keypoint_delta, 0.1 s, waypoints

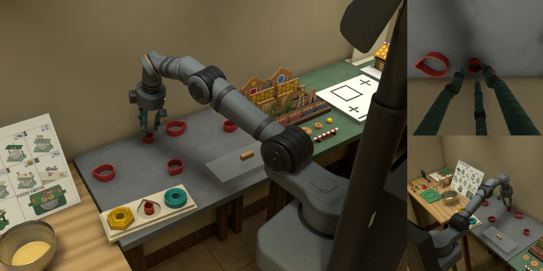R -226 884 1212, -19 97 18, -26 13 -96, 46. Base. Camera 944, -1 61 80, 100 2 0

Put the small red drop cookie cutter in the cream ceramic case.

R500504498498498505502501495 B500500500
